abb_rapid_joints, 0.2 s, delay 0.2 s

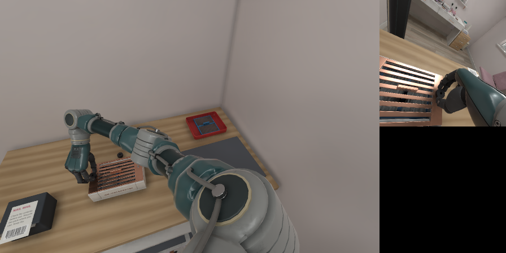R joints 55 28 -35 43 77 -102 -108, 587 -240 85, -1 -1 -100, -38 93 -1, 19, tips 15 31 124, 24 64 125, 7 65 125, -10 40 63, -21 39 57. Torso joints 747. Base. Head -64 44. Camera 90 -78 692, 31 -65 -69, -90 -43 0
MoveAbsJ [54.8,27.8,-34.8,42.9,77.4,-102.4,-108.3], vmax, fine, tool0;
g_MoveTo 18.7;
Set_thumb [15.0,30.7,123.9];
Set_index [24.1,63.6,125.3];
Set_middle [6.5,65.2,125.0];
Set_ring [-9.7,40.1,63.5];
Set_little [-20.9,39.0,57.5];
Set_torso [746.6];
Set_base [0.0,0.0,0.0];
Set_head [-64.4,43.8];

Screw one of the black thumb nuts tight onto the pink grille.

MoveAbsJ [34.3,36.9,-22.0,74.4,71.7,-76.8,-54.4], vmax, fine, tool0;
g_MoveTo 3.7;
Set_thumb [16.2,43.0,120.2];
Set_index [23.0,55.9,122.5];
Set_middle [6.3,58.4,122.0];
Set_ring [-9.7,40.2,58.8];
Set_little [-20.8,39.6,54.7];
Set_base [0.1,0.0,0.0];
